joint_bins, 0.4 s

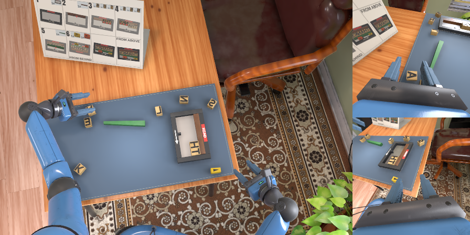R joints 18 -7 113 50 -82 116, 490 -172 850, 53 63 -57, 76 -65 0, 46. L joints 44 30 60 56 -92 80, 582 447 833, 55 -62 -56, -79 -60 -12, 52. Torso joints 623. Base. Camera 170 -10 2211, 31 8 -95, 27 -96 0

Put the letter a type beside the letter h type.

128 128 128 128 128 128 125 132 132 109 133 127 138 141 128 128 128 128
